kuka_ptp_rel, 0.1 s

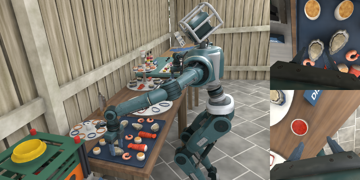R joints 79 99 -88 135 -94 82 -100, 276 -377 869, 1 2 -100, -70 -71 -2, 78. L joints 101 79 -122 65 -78 71 -22, 397 628 814, 0 0 -100, -11 -99 0, 60. Torso joints 335. Base. Camera -68 1366 1446, 38 -86 -35, -92 -37 -10

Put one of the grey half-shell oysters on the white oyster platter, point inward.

L: PTP_REL {A1 -0.16, A2 -0.04, A3 -0.04, A4 -0.12, A5 0.12, A6 -0.17, A7 -0.11}
